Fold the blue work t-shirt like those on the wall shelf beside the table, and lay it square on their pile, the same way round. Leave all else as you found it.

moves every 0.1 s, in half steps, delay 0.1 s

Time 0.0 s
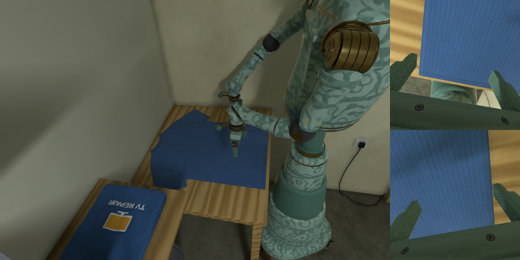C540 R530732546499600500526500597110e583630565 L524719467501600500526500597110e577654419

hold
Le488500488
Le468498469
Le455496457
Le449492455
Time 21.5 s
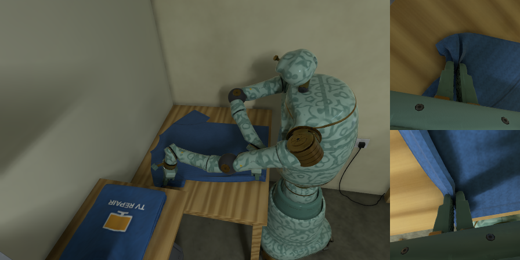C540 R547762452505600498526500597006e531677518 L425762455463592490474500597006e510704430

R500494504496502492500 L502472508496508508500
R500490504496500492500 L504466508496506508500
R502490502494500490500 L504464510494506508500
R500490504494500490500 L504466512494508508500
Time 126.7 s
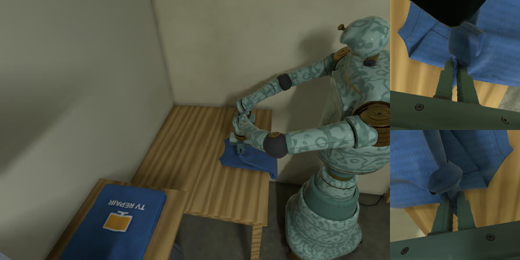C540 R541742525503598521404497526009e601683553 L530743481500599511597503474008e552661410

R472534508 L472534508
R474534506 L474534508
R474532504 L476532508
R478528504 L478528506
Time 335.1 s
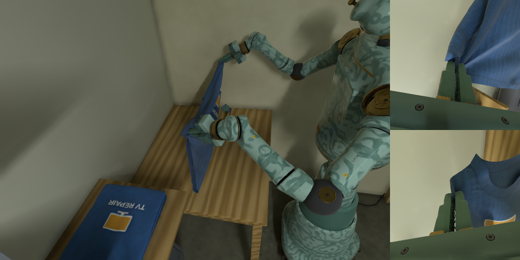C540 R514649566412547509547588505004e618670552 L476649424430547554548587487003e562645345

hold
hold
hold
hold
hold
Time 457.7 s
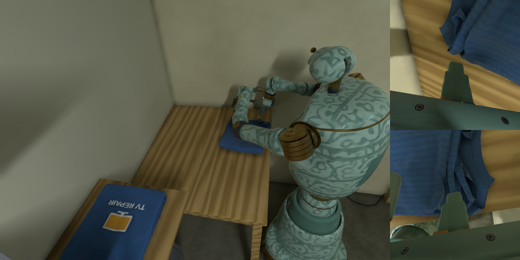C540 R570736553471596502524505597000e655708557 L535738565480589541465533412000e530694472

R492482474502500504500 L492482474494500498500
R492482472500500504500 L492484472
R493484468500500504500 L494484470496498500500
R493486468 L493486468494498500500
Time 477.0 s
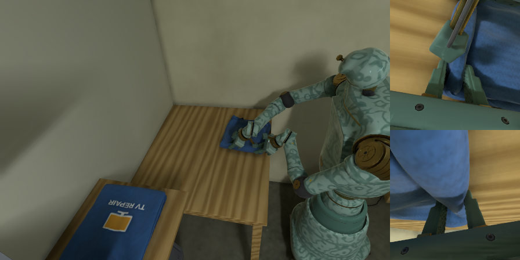C540 R519759514447579530465512407026e604706542 L555760500435569533535488593026e587727409

R502502506 L502502504
R502502506500500500496 L502502504498500498496
R504502506 L502502506
R504502506500502498495 L502502506500500500495
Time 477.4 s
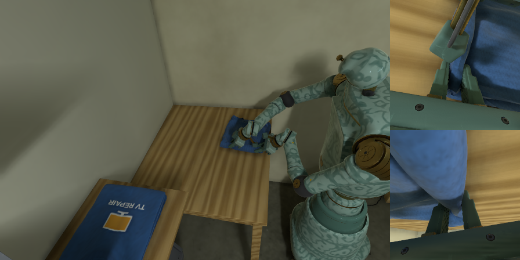C540 R519758514447579530465512407019e605706542 L555760501436569533535488593018e588727410

L502502504
R502502504500500500492 L502502504500500500493
R502502508500500500492 L504502506500500498493
R502502510500500500495 L504502508500502498495
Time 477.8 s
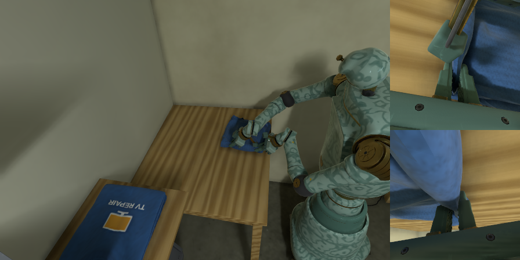C540 R519758515447579530465512407010e605706543 L555760501435568533535488593010e588727411

R502502506500500500495 L502502506500502500495
L502502502498500500500
hold
hold
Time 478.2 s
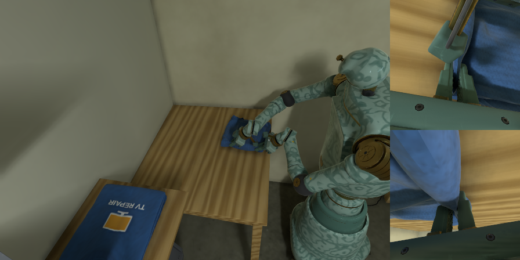C540 R520758516447579530465512407009e606706544 L556760502435569533535488593008e588727412

hold
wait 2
R500490502496500500500 L500490502
R498476502494500502500 L500478502496500500500
R498466504492502502500 L500470502494500502500e496492510
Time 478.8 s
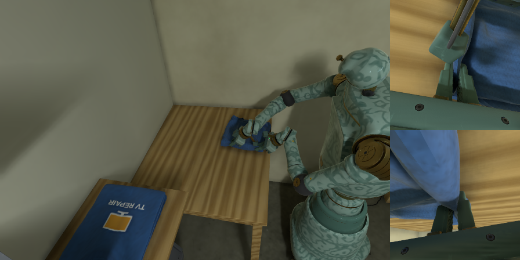C540 R520756516446580528465510407009e606705545 L555758502435569532535489593008e588726413

R498464502492502502500 L500466500494500502500
R498462500492500504500 L498464500494500502500
R496462500490498504500 L498464500494500502500
R496462498488498504500 L498464500494498504500
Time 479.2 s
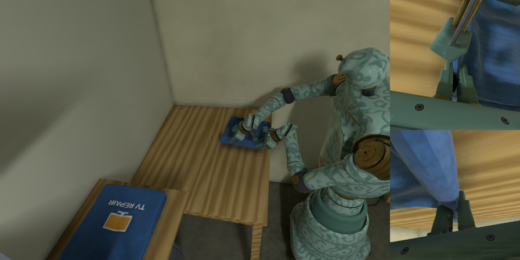C540 R519750516445580524465504407009e607703547 L555752502435570530535493593008e588725415

R494462496488498506500 L498464498492496504500
R490464494488498506500 L494464496492496504500
R488464490488496506500 L492464494492496504500
R486466488486496506500 L488466492490496504500
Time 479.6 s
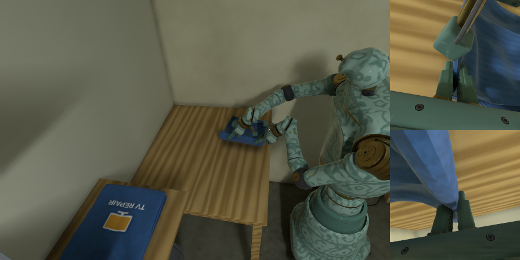C540 R518742515442580516466495406009e607700550 L554744502433569525534499594008e590724418

R486468486488496506500 L490466492490496504500e498490516
R486470486488498506500 L488468490492496504500
R486472484488498506500 L488468490494496504500
R484474484488498506500 L488470490494496504500
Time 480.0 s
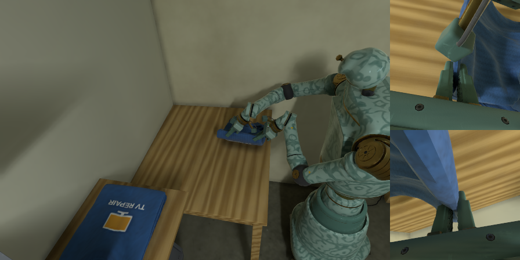C540 R515735513439579508469485406009e607698551 L551737500430569519531506595008e589723421

R486478486490498506500 L488474492494498504500
R492486490494498504500 L492484494496498504500
hold
hold
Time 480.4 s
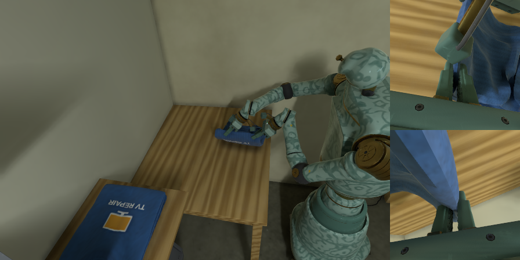C540 R512732510436577503471479407009e606698551 L549733499428568515529510595008e590722423

hold
R500500500
hold
R500498500 L502498500
R500492500e500490500 L502492500e498490500
R502484500e502482498 L502484498e500482500
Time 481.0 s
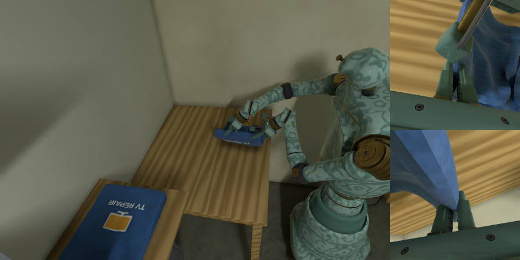C540 R512732510436577503471479407009e606698551 L549733499428568515529510595008e590722423

R502476498e502474496 L502476498e502474498
R502470498e504470496 L502472498e502468498
R500464498e504462494 L500466500e502460498
R500460500e504456494 L500460498e502454498
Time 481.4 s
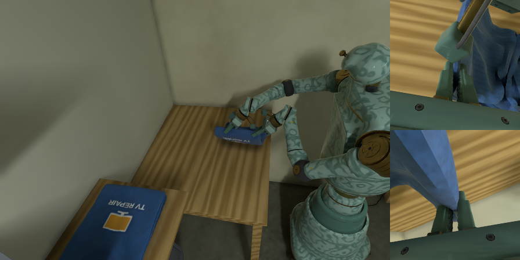C540 R512726510436577503471479407009e606692550 L549728499428568515529510595008e590717423

R502454500e504450494 L502452498e504452498
R502448498e504448496 L502448498e504450500
R502444498e504448496 L502446500e506450502
R500448500e504450494 L502450500e504450500
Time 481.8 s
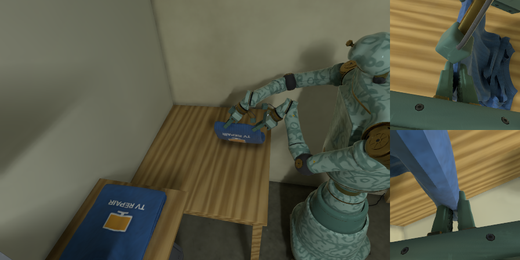C540 R512716510436577503471479407009e607682549 L549717498428568515529510595008e590706423

R500456500e504454494 L502456500e504452498
R500460500e504456494 L500458500e502452498
R502458500e504456494 L500458498e502452498
R502456500e504454494 L502456498e502452498
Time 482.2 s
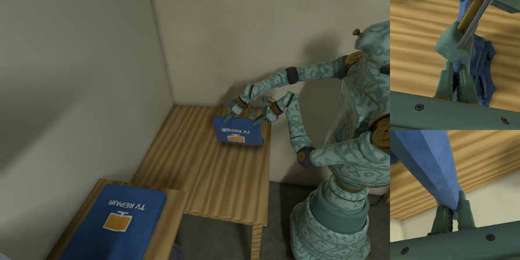C540 R512706510436577503471479407009e608670548 L549707499428568515529510595008e591693422

R500454498e504454494 L502454498e502452498
R500456498e504454494 L502458500e502452498
R500456500e504454496 L500458500e502452500
R500458500e504456496 L500458500e502454498
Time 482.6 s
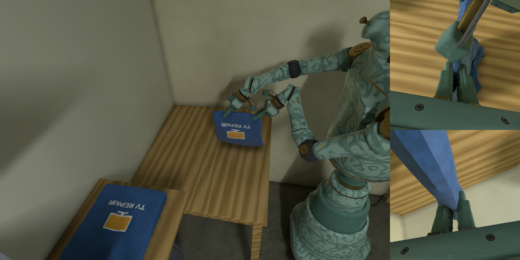C540 R512696510436577503471479407009e609660547 L549698499428568515529510595008e591683422

R500458500e504456496 L502458498e502454498
R502456500e504456496 L502456498e502454498
R502456498e504456496 L502456498e502454500
R502458498e502456496 L502458500e502454500
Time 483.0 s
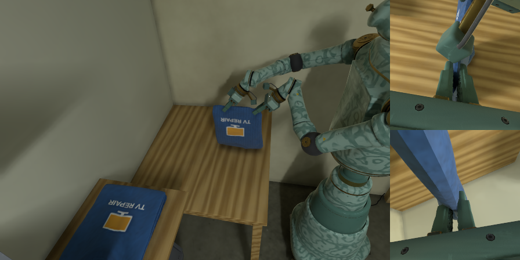C540 R512688510436577503471479407009e610653546 L549690499428568515529510595008e592676422

R500456500e502454496 L500456500e502454500
R500456500e502456496 L500456500e502454500
R500458500e502456496 L502456500e502454500
R502456500e502456498 L502454498e502454500
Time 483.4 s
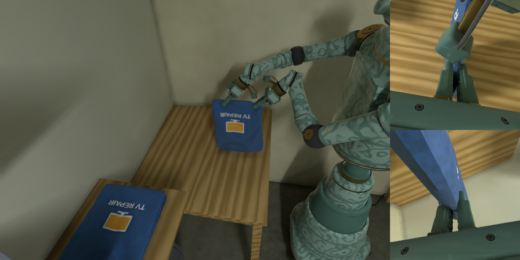C540 R512679510436577503471479407009e610641545 L549680499428568515529510595008e592664421

R502456500e502456498 L502456498e502454500
R500454498e502454498 L502454498e502454500
R500458498e500456496 L502458500e502454500
R500456500e502456498 L500456500e500454500
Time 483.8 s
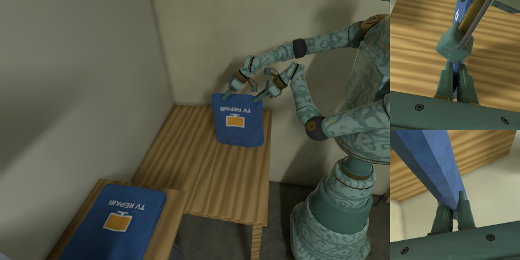C540 R512670510436577503471479407009e610634545 L549672499428568515529510595008e592656421

R502454500e502456498 L500454500e500454500
R502454498e500456498 L502454500e502454500
R502456498e500456498 L502456498e502454500
R500456500e500456498 L502456498498500500500e500454500
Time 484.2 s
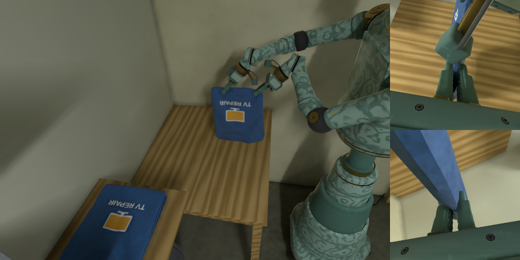C540 R512661510436577503471479407009e611624544 L549662499428568515529510595008e593646421

R500458500e500458498 L500458498e500456500
R500456498e500458498 L500456500e502458500
R502458500e500458498 L502458500e502458500
R502456500e500456500 L502456500e500456500
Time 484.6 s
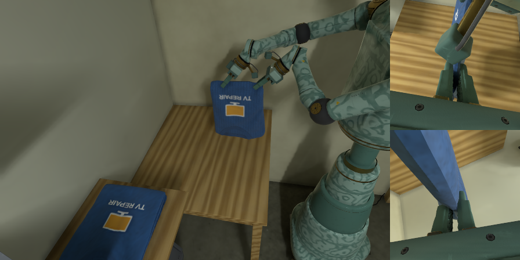C540 R512652510436577503471479407009e611615544 L549653499428568515530510595008e593637421

R502458500e500458500 L502458498e500458500
R500456500e500458498 L502458498e500458500
R500456500e500458498 L500458500e500458500
R500456500e500458498 L500456500e500458500
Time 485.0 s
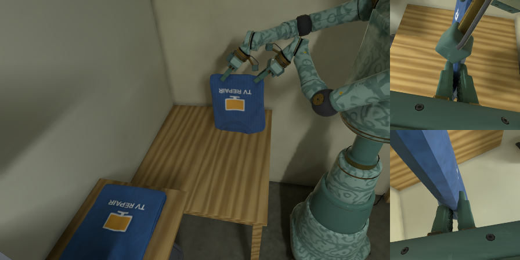C540 R512644510436577503471479407009e611606544 L549645499428568515530510595008e593628421

R502462500e500460498 L502460500e500460498
R502468498e502464498 L502466498e500460496
R502476498e500470498 L502474498e500468496
R500482498e500480498 L502482500e500480498
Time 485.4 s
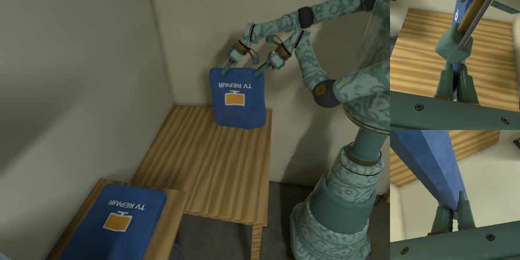C540 R512636510436577503471479407009e611598543 L549637499428568515530510595008e593619421

R500488500 L502490500e500490500
Le500496500
hold
hold
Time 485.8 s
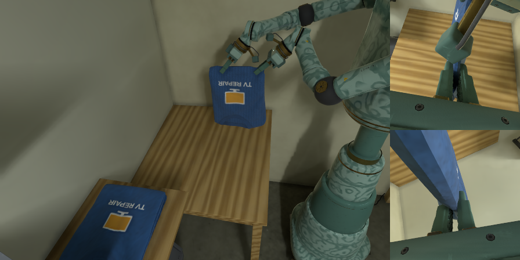C540 R512635510436577503471479407009e611595543 L549636499428568515530510595008e593616421

hold
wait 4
R496492490496500502500 L496490492
R492484482492500504500 L492484482498500502500
R488480478490500504500 L488482476496500504500
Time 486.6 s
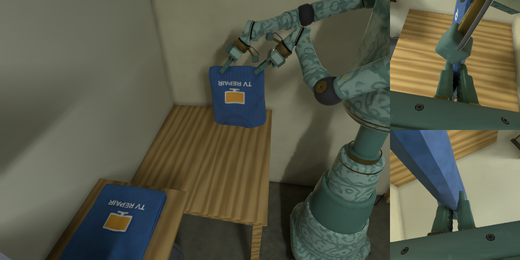C540 R511633509436576501471476407009e611595543 L548634497428568515530511595008e592616420

R488480478490500504500 L488482476494500504500
R486478476488502506500 L488480476494500502500
R486478476488502506500 L488478476494500502500
R486478476488500506500 L486478474496500504500
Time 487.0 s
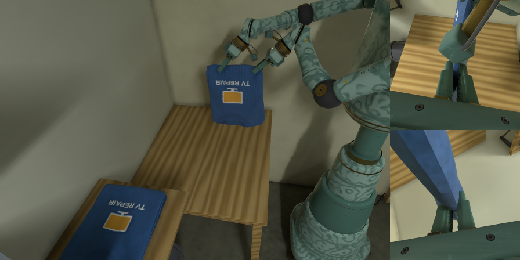C540 R508629504433574495471468410009e609594541 L545630492427567512530515594008e591617417

R486478474488500506500 L486478474496500504500
R486476472486502506500 L486476472494500504500
R486476472486502506500 L486476472494500504500
R486476472486500506500 L484476472494500504500
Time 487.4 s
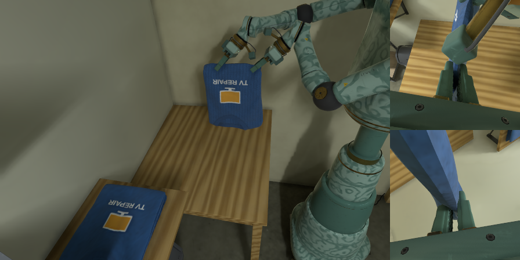C540 R506625499431571490472460413009e608594539 L542626487426566511530519594008e590617415

R486476472486500506500 L484476472494500504500e486496484
R484476472486502506500 L486474472494502504500
R484474472486502506500 L486476472494500504500
R484474472488500506500 L484476472494500504500
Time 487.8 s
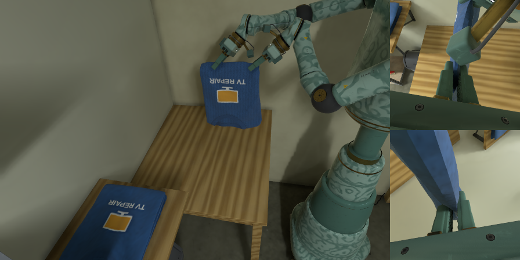C540 R502620492428567482473449418009e605593536 L539621481424564509530523592008e587617411

R486474472486500508500 L484474472494500504500
R486476474486502508500 L486474470494500504500
R486476472486502506500 L486476470494500504500
R484476472488502506500 L486478472494500504500
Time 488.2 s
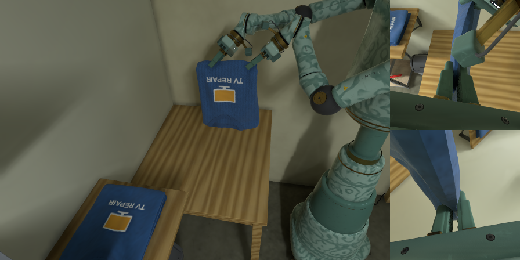C540 R499616487425562477475441423009e604593534 L536617475422563507530528591008e586617409

R484476472488502506500 L484476472496500504500
R486476472486500506500 L486476472496500504500e486494484
R486476476486500506500 L486478474494500504500
R486478476488502506500 L488478476494500504500
